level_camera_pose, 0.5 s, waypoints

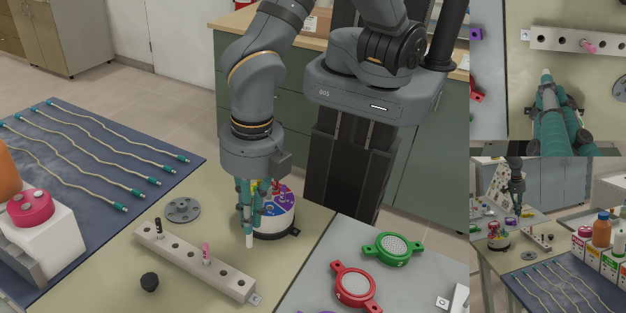R 23 505 490, 0 100 -1, -97 0 -25, 11. Camera 657, 0 59 81, 100 1 0
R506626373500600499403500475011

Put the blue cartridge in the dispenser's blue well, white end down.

R518624402500600500407500463007
